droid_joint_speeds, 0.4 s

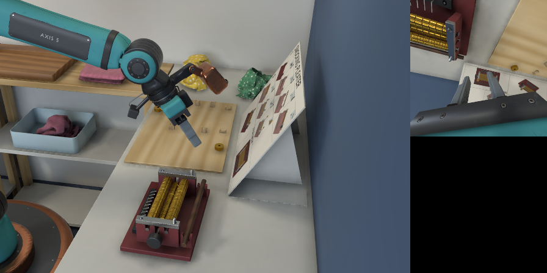R joints -16 -8 114 -1 42 -23, 658 168 128, 50 13 -86, -58 79 -21, 38. Camera 984 -684 688, -28 81 -52, 94 34 2

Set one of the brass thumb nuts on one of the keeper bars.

[-0.15, 0.12, -0.12, -0.01, 0.11, -0.57, 0.65]
